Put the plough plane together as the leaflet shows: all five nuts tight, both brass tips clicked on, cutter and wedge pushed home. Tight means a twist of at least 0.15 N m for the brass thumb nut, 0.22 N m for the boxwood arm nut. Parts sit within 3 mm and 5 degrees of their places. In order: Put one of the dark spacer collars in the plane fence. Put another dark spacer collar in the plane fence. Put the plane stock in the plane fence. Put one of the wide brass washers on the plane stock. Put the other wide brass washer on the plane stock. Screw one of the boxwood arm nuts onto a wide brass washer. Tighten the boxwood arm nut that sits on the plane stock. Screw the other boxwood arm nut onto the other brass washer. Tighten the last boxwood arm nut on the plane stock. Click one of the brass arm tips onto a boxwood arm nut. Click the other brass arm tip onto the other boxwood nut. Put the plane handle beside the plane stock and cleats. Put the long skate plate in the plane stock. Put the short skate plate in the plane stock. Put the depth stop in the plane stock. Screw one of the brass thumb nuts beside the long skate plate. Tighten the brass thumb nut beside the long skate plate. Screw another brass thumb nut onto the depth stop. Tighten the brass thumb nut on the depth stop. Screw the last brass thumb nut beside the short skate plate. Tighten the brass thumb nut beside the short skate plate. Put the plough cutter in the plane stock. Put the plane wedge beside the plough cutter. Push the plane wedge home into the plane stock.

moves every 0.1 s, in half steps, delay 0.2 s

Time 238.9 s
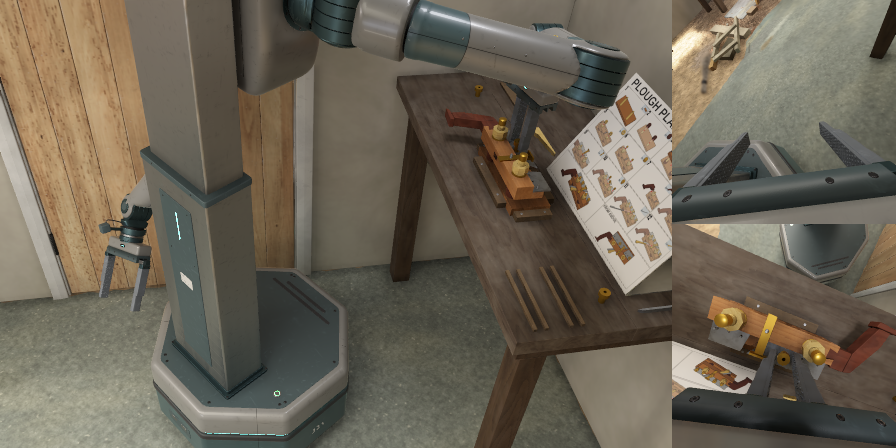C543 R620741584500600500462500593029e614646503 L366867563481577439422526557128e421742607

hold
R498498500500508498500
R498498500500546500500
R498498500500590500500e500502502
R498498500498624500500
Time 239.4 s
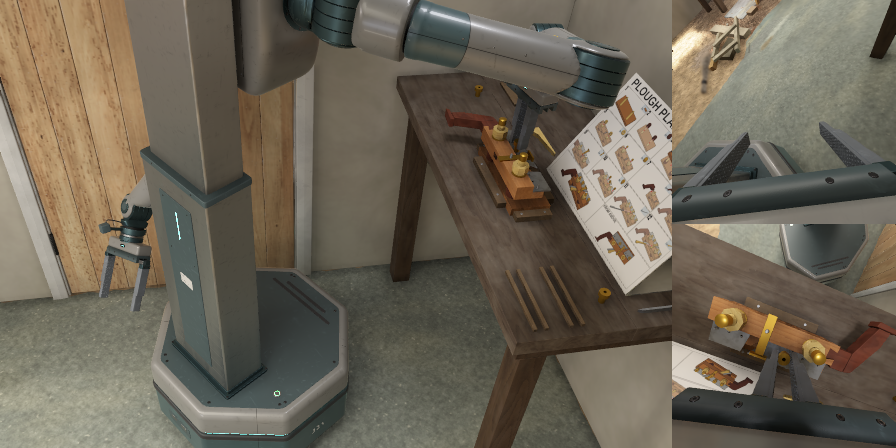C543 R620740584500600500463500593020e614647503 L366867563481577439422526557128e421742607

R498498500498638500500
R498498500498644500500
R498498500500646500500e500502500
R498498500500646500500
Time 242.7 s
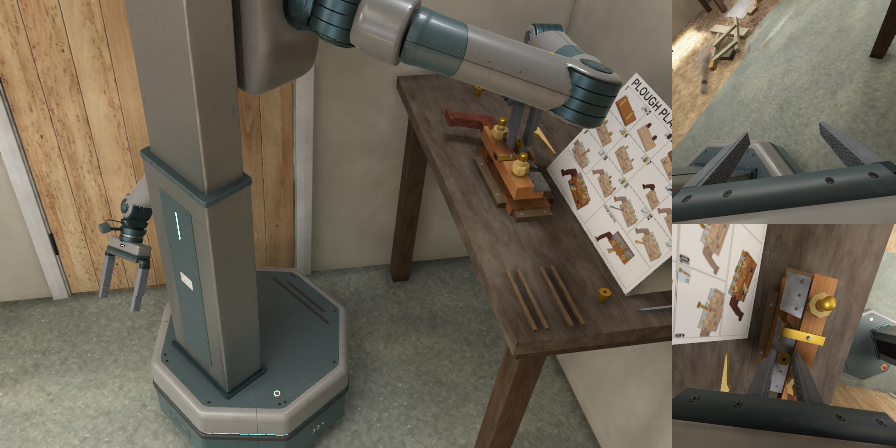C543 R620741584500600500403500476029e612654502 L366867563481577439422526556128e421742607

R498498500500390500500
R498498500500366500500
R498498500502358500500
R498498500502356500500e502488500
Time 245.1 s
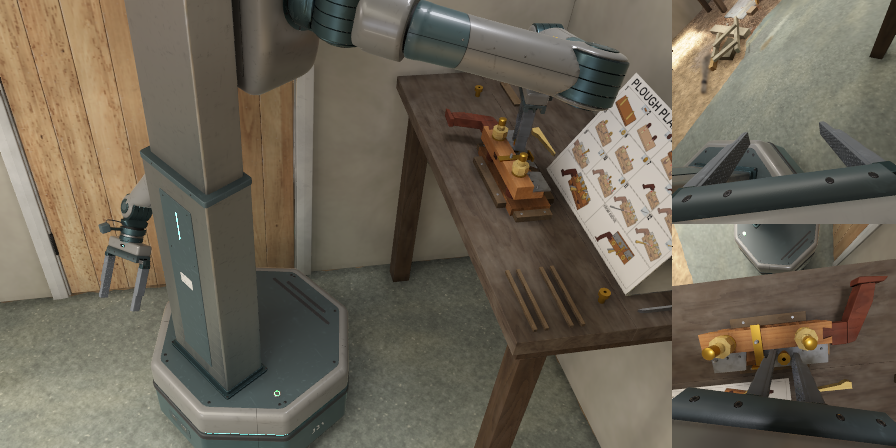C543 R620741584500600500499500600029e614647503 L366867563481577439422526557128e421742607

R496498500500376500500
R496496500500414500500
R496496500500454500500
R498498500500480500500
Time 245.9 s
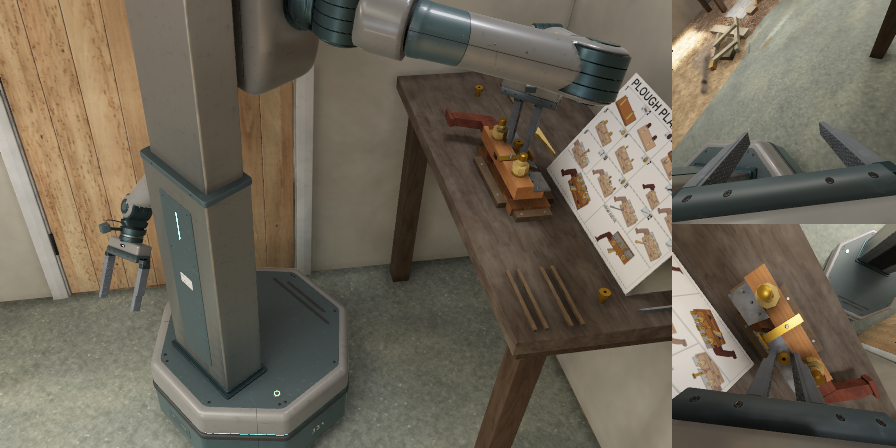C543 R620741584500600500415500552029e614645504 L366867563481577439422526557128e421742607

hold
hold
hold
R496498498500508500500
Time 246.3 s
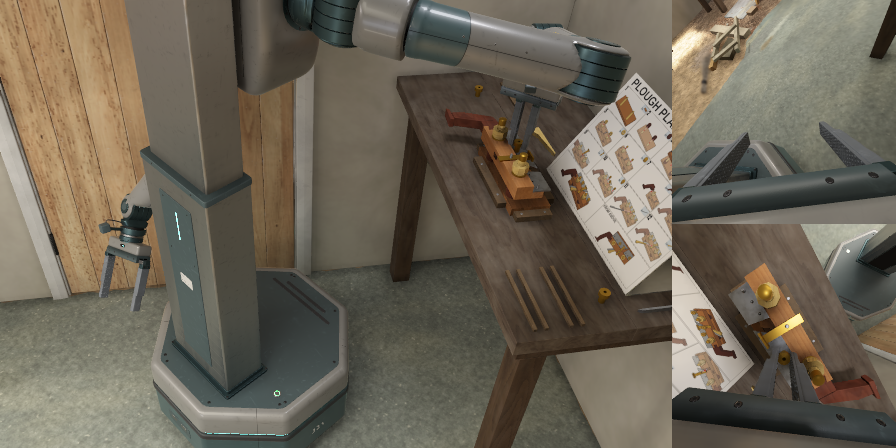C543 R620741584500600500415500552020e614645504 L366867563481577439422526557128e421742607

R496498498500546500500
R496498498500592500500
R496498498500624500500e500502502
R496498500500640500500
R496498500500644500500
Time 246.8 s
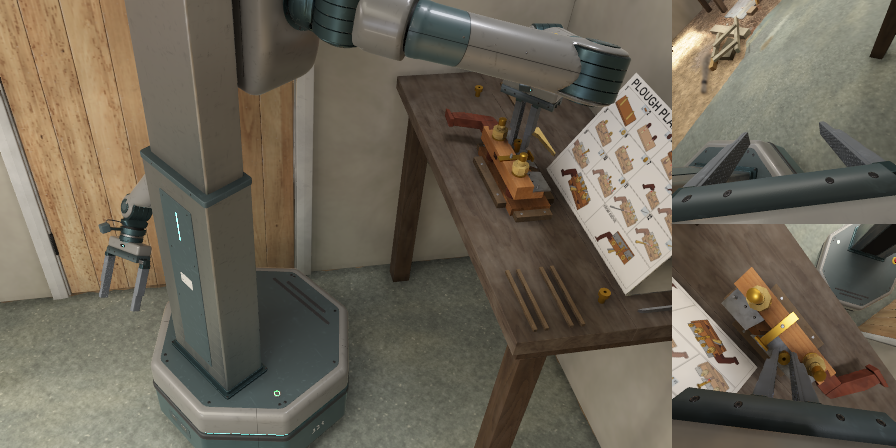C543 R620741584500600500428500569020e614646504 L366867563481577439422526556128e421742607

R496498500500646500500
R496498500500646500500
R496498500500646500500e498508496
R496498500500646500500
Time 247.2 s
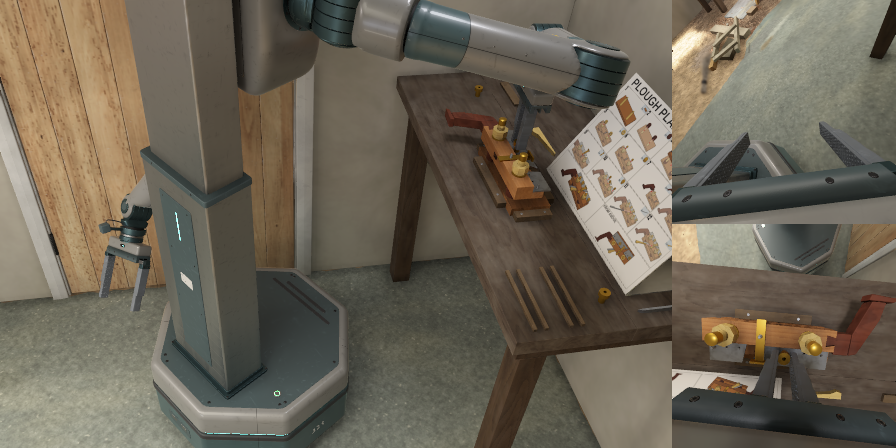C543 R620741584500600500500500600020e614647504 L366867563481577439422526557128e421742607

R496498500500646500500
R496498500500644500500e500502498
R496498500500644500500
R496498500500644500500
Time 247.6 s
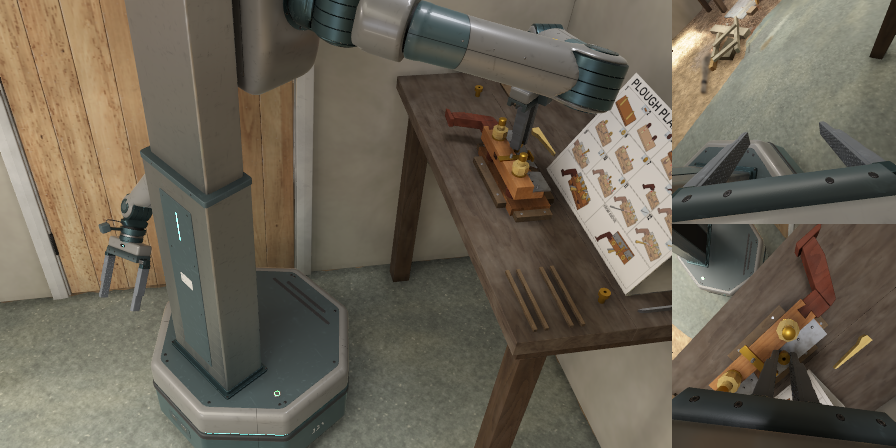C543 R620741584500600500575500566020e613648503 L366867563481577439422525557128e421741607

R496498500500646500500
R498498500500646500500
R498498500500646500500
R498498500500644500500e498508498
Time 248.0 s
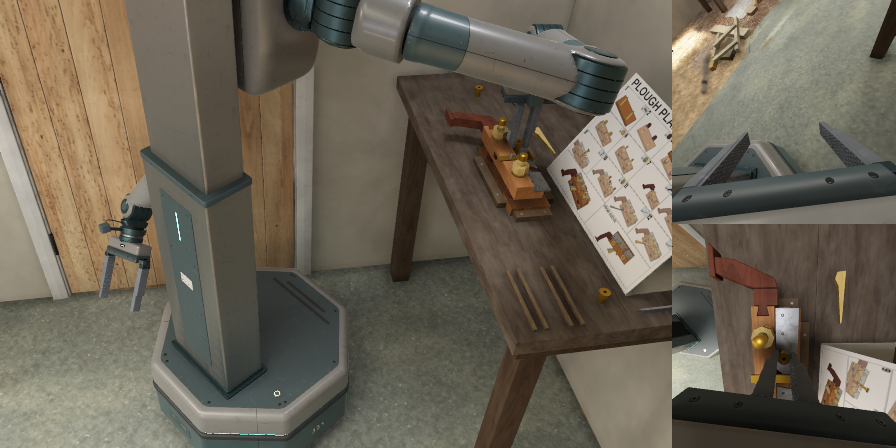C543 R620741584500600500599500489020e613649503 L366867563481577439422526556128e422742607

R498498500500644500500
R498498500500646500500
R498498500500646500500e500502502
R498498500500646500500
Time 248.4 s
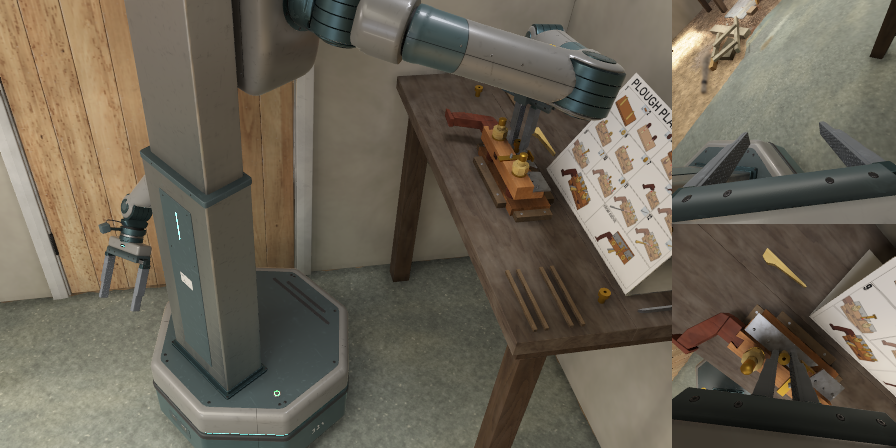C543 R620741584500600500559500419020e613651502 L366867563481577439422526557128e421742607

R498498500500644500500
R498498500500644500500
R498498500500646500500
R498498500500646500500
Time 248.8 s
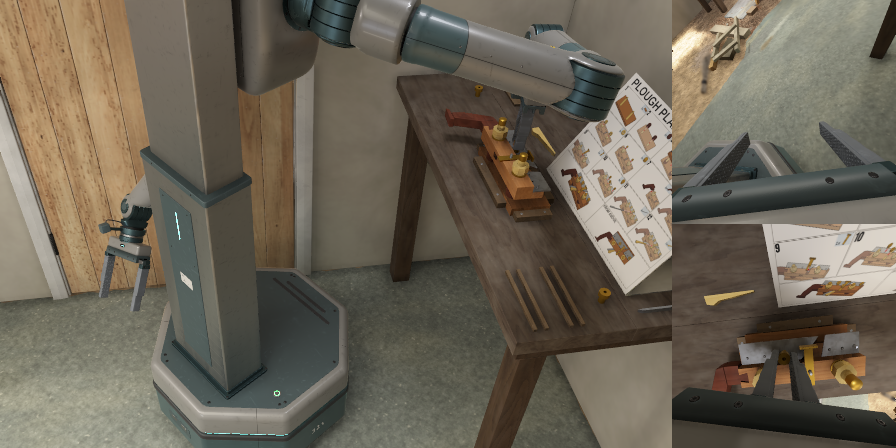C543 R620741584500600500479500402020e612652502 L366867563481577439422526557128e421742607

R498498500500638500500e498508500
R498498500500598500500
R498498500500554500500
hold
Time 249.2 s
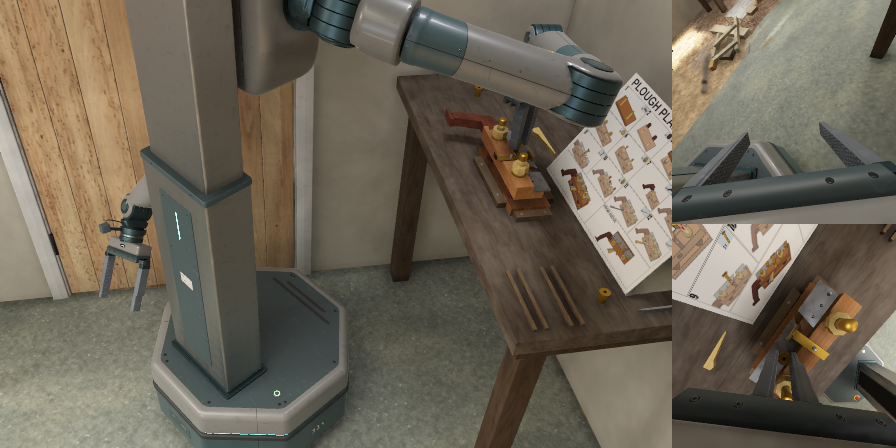C543 R620741584500600500414500449020e612654501 L367867563481577439422526556128e421742607

hold
hold
hold
R498498498500500500510
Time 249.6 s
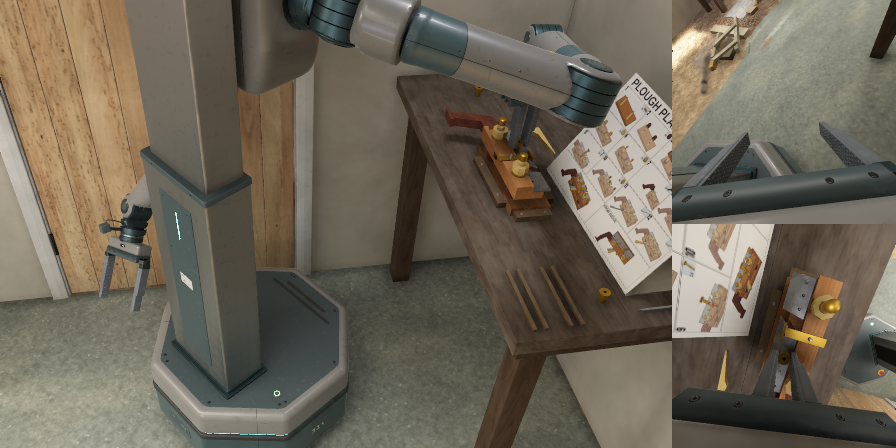C543 R620741584500600500404500471020e612654502 L366867563481577439422526557128e421742607

R498498498500500500509
hold
hold
R496496500500474500500
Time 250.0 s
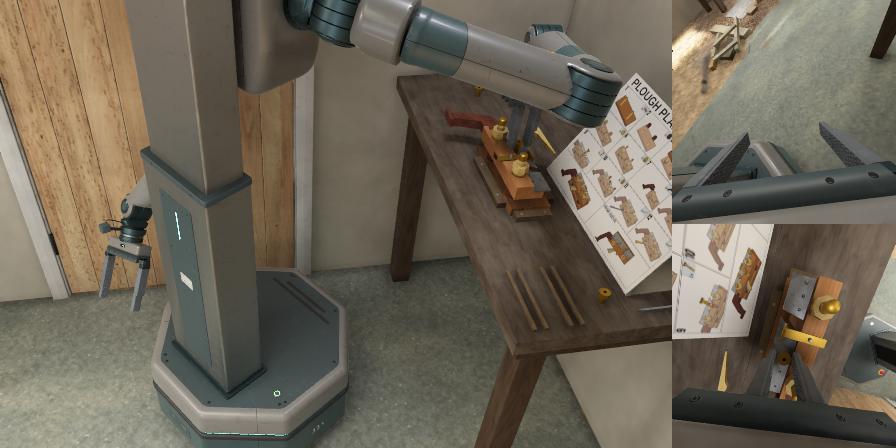C543 R620741584500600500404500471029e612654501 L366867563481577439422526557128e421742607

R496496500500430500500
R498496500500390500500e504488506
R498498500500366500500
R498498502500358500500
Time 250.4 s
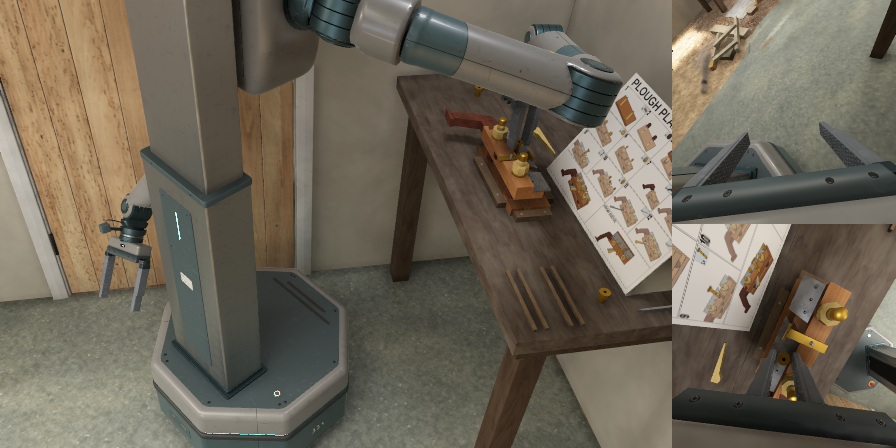C543 R620741584500600500413500451029e612654501 L366867563481577439422526557128e421742607

R498498500500356500500
R498496500500356500500
R498496500500356500500e502490502
R496498500500356500500
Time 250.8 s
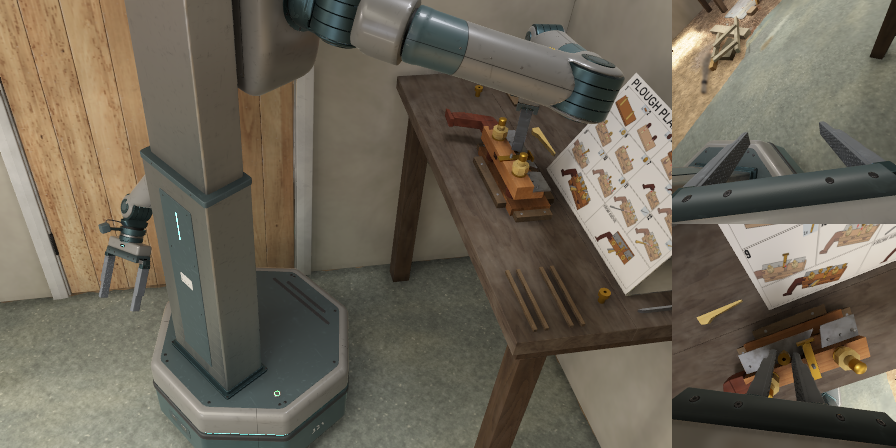C543 R620741584500600500476500403029e612652502 L366867563481577439422526556128e422742607

R496498500500354500500
R498498500502354500500
R498498500502354500500e502488502
R498498500502356500500
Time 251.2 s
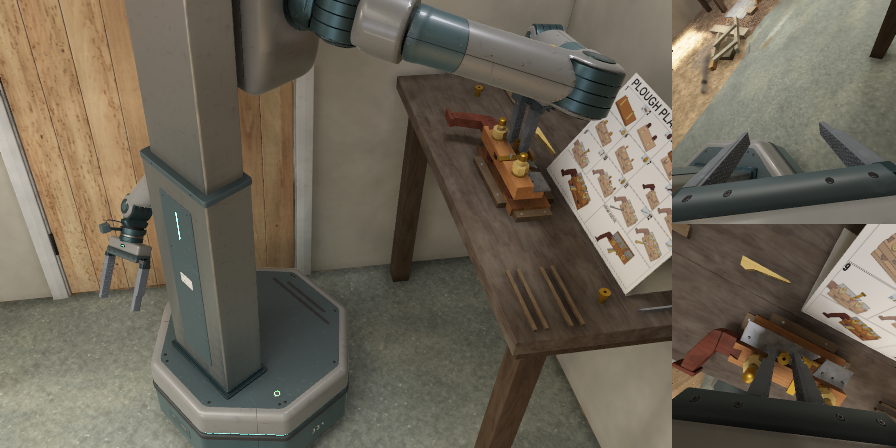C543 R620741584500600500556500417029e613651502 L366867563481577439422526557128e421742607

R498496500500356500500
R496496500500356500500
R498496500500354500500
R498498500500354500500e502492502
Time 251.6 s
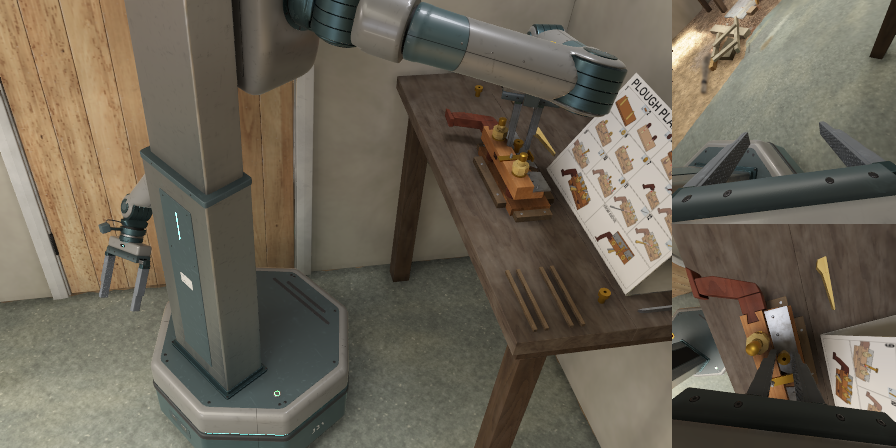C543 R620741584500600500599500485029e613649503 L366867563481577439422526557128e421742607

R498498500500354500500
R498498500500356500500
R498498500500356500500e502490502
R498498500500356500500
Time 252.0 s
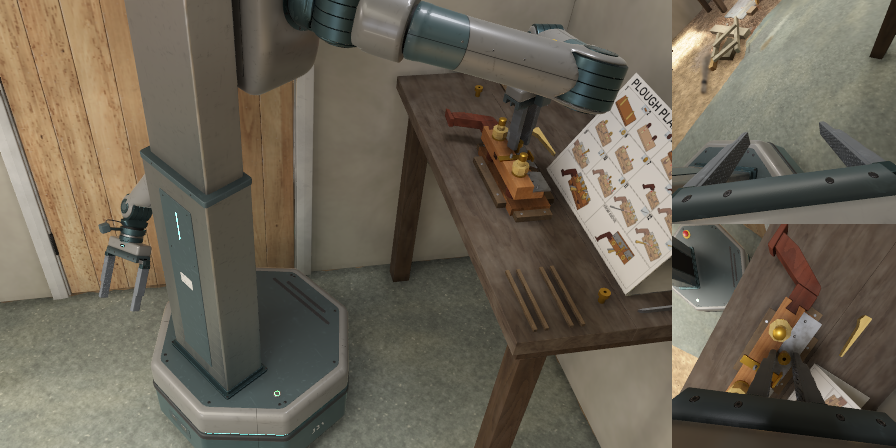C543 R620741584500600500577501564029e613648503 L366867563481577439422526557128e421742607

R498498500500354500500
R498496500500354500500
R498498500500356500500e502490500
R496498500500356500500
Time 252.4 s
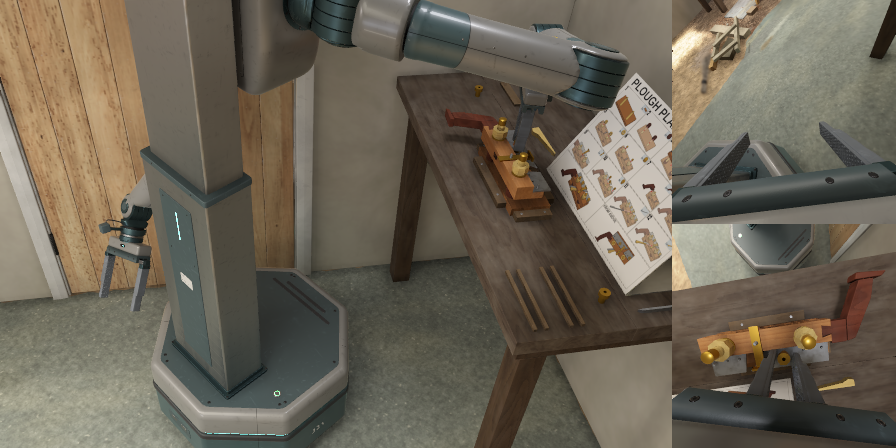C543 R620741584500600500504500600029e614647504 L366867563481577439422526556128e421741607

R496498500500356500500
R496498500500376500500
R498496500500414500500
R498496500500452500500e502490504
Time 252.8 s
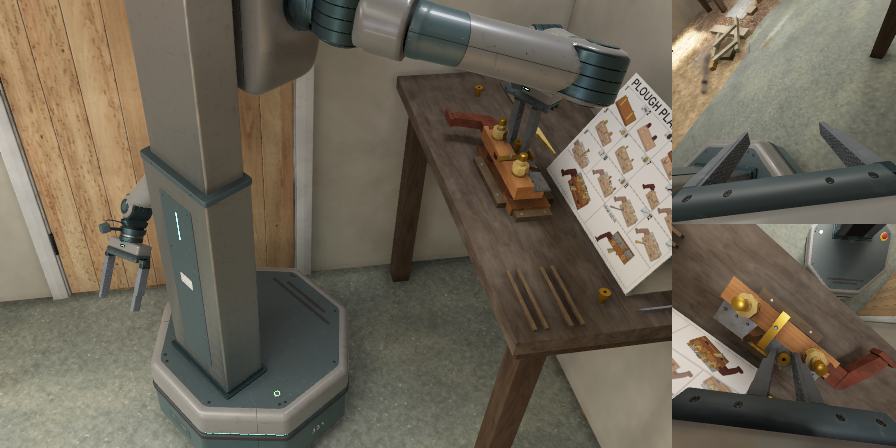C543 R620741584500600500429500571029e614646504 L366867563481577439422526557128e421742607

hold
hold
hold
hold
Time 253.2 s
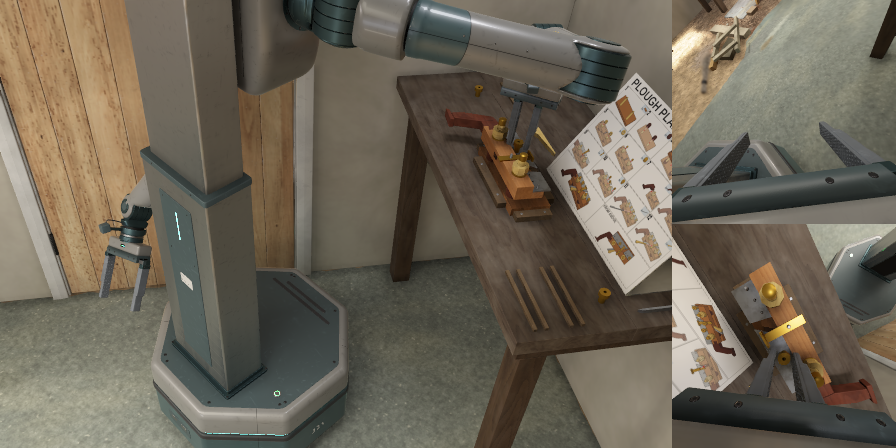C543 R620741584500600500412500547029e614645504 L366867563481577439422526556128e421742607

R498498500500500500471
hold
hold
hold
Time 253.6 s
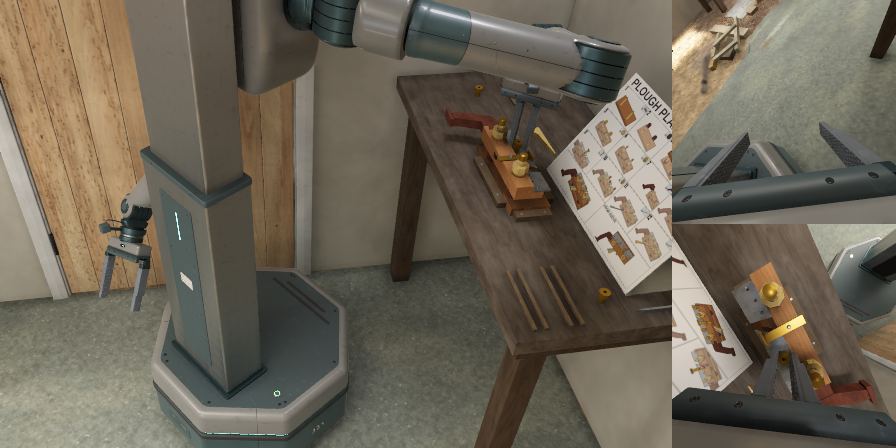C543 R620741584500600500412500547020e614645504 L366867563481577439422526557128e421742607

R498498500500508500500
R498498500500548500500
R498498500500592498500
R498498500500624498500
R498498500500638498500
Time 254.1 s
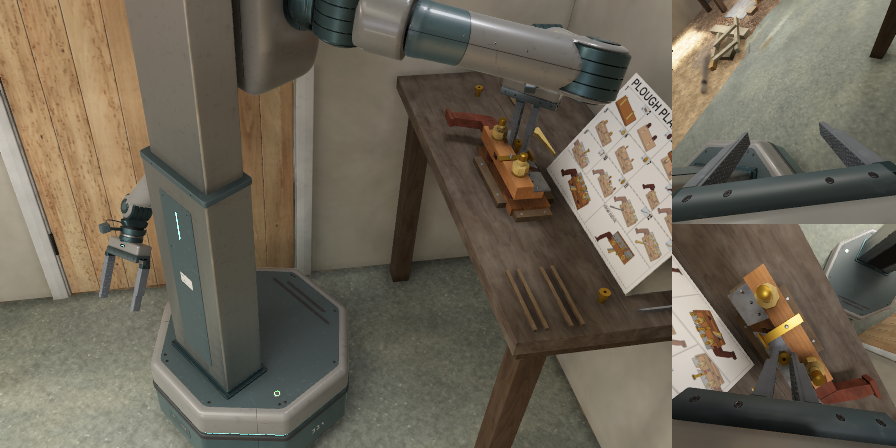C543 R620741584500600500419500559020e614645504 L366867563481577439422526557128e421742607

R498498500500644500500e498508496
R498498500500644500500
R498498500500644500500
R498498500500646500500e500502500
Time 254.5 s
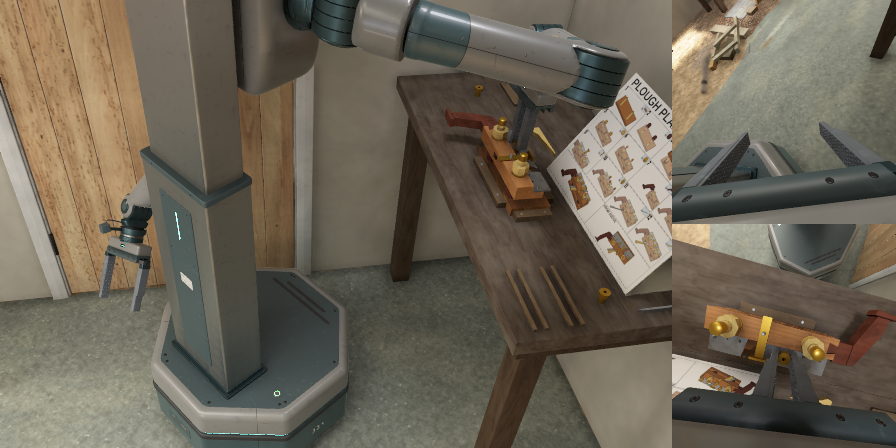C543 R620741584500600500484500599020e614647504 L367867563481577439422526556128e421742607

R498498500500646500500
R498498500500646500500
R498498500500644500500
R498498500500644500500
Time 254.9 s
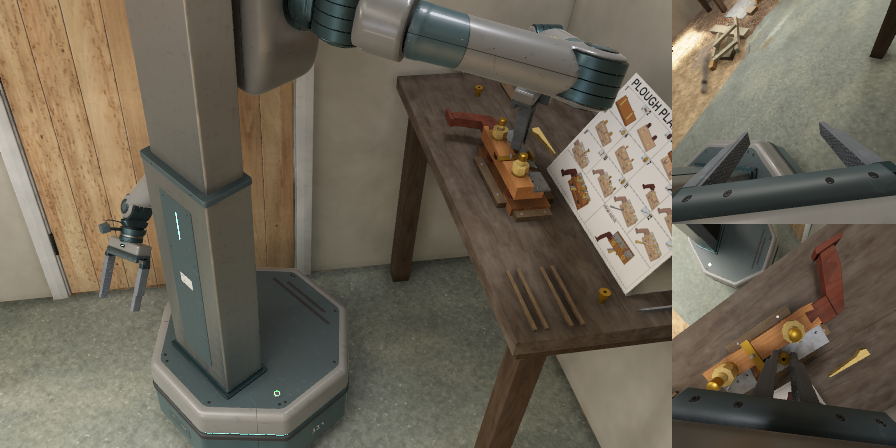C543 R620741584500600500563500578020e614647503 L366867563481577439422526557128e421742607

R498498500500646500500
R498498500500646500500e500502502
R498498500500646500500
R498498500500644500500
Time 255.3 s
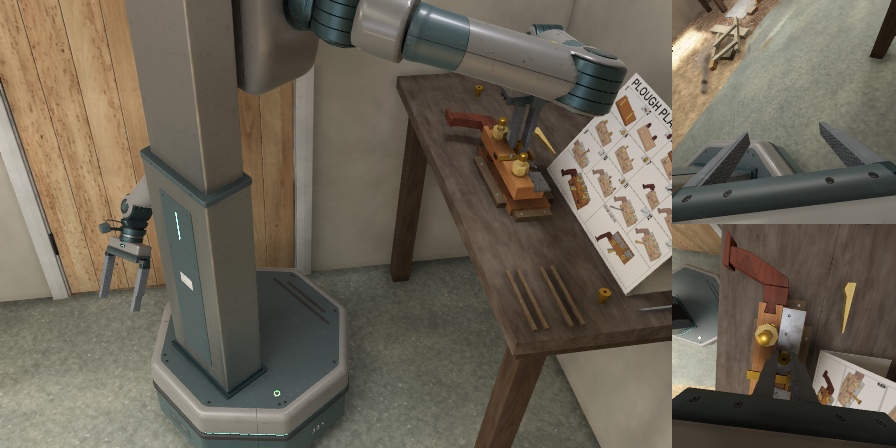C543 R620741584500600500600500506020e613649503 L366867563481577439422526556128e421742607

R498498500500644500500
R498498500500646500500
R498498500500646500500
R496498500500644500500e498508498
